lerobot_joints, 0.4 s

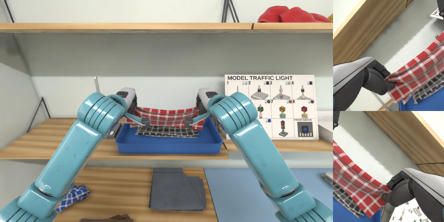R joints 55 13 -32 111 -1 -86 34, 592 -121 1350, 61 0 -79, 79 0 61, 1, tips 16 39 123, 21 55 124, 4 55 125. L joints 56 13 -33 110 -1 -86 35, 591 118 1351, 62 1 -79, -79 0 -62, 2, tips 16 -40 123, 21 -56 125, 4 -57 124. Torso joints 489. Base. Head 0 26. Camera 115 0 1578, 90 0 -43, 0 -100 0
{"right_j1.pos": 55.4, "right_j2.pos": 12.9, "right_j3.pos": -32.2, "right_j4.pos": 110.5, "right_j5.pos": -0.8, "right_j6.pos": -86.0, "right_j7.pos": 34.4, "right_grip.pos": 1, "right_thumb_x.pos": 16.0, "right_thumb_y.pos": 38.5, "right_thumb_z.pos": 122.8, "right_index_x.pos": 21.3, "right_index_y.pos": 54.6, "right_index_z.pos": 124.4, "right_middle_x.pos": 3.6, "right_middle_y.pos": 55.0, "right_middle_z.pos": 124.7, "left_j1.pos": 56.0, "left_j2.pos": 12.9, "left_j3.pos": -33.4, "left_j4.pos": 110.5, "left_j5.pos": -1.4, "left_j6.pos": -86.4, "left_j7.pos": 35.2, "left_grip.pos": 2, "left_thumb_x.pos": 15.7, "left_thumb_y.pos": -39.9, "left_thumb_z.pos": 122.9, "left_index_x.pos": 20.6, "left_index_y.pos": -56.0, "left_index_z.pos": 124.7, "left_middle_x.pos": 4.3, "left_middle_y.pos": -57.3, "left_middle_z.pos": 124.3, "t1.pos": 488.8, "forward.pos": 0.0, "left.pos": 0.0, "turn_left.pos": 0.0, "pan.pos": -0.1, "tilt.pos": 25.8}

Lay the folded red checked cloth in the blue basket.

{"right_j1.pos": 60.9, "right_j2.pos": 12.4, "right_j3.pos": -34.1, "right_j4.pos": 95.3, "right_j5.pos": 2.4, "right_j6.pos": -77.3, "right_j7.pos": 35.3, "right_grip.pos": 0, "right_thumb_x.pos": 16.1, "right_thumb_y.pos": 48.8, "right_thumb_z.pos": 118.9, "right_index_x.pos": 20.7, "right_index_y.pos": 47.6, "right_index_z.pos": 121.6, "right_middle_x.pos": 3.8, "right_middle_y.pos": 51.9, "right_middle_z.pos": 123.3, "left_j1.pos": 61.3, "left_j2.pos": 12.3, "left_j3.pos": -35.0, "left_j4.pos": 95.3, "left_j5.pos": 2.3, "left_j6.pos": -77.3, "left_j7.pos": 36.2, "left_grip.pos": 0, "left_thumb_x.pos": 16.1, "left_thumb_y.pos": -50.1, "left_thumb_z.pos": 119.0, "left_index_x.pos": 20.2, "left_index_y.pos": -48.3, "left_index_z.pos": 121.9, "left_middle_x.pos": 4.4, "left_middle_y.pos": -54.9, "left_middle_z.pos": 123.4, "t1.pos": 488.6, "forward.pos": 0.0, "left.pos": 0.0, "turn_left.pos": 0.0, "pan.pos": -0.1, "tilt.pos": 25.8}
